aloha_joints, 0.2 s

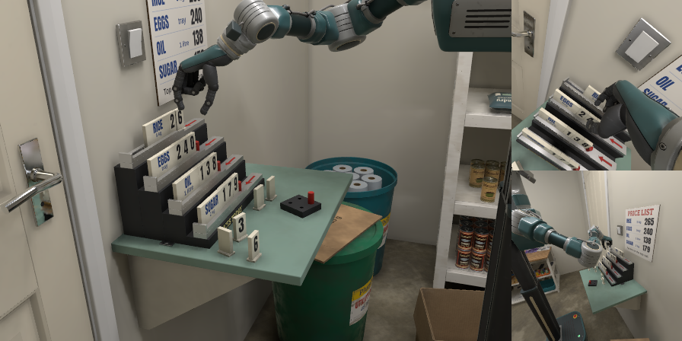R joints 56 34 -68 110 25 -73 67, 575 -3 1063, 16 14 -98, 98 9 17, 20, tips 15 22 124, 15 72 125, 6 43 74, -10 40 65, -21 39 59. Torso joints 845. Base. Camera 128 951 1331, 29 -88 -37, -95 -30 -4
[0.972, 0.591, -1.183, 1.920, 0.432, -1.275, 1.172, 0.21, 0.015, 0.022, 0.124, 0.015, 0.072, 0.125, 0.006, 0.043, 0.074, -0.010, 0.040, 0.065, -0.021, 0.039, 0.059, 0.845, 0.000, 0.000, 0.000]

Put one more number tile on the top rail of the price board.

[0.950, 0.588, -1.267, 1.971, 0.417, -1.130, 1.034, 0.21, 0.015, 0.022, 0.124, 0.015, 0.072, 0.125, 0.006, 0.043, 0.074, -0.010, 0.040, 0.066, -0.021, 0.039, 0.059, 0.845, 0.000, 0.000, 0.000]
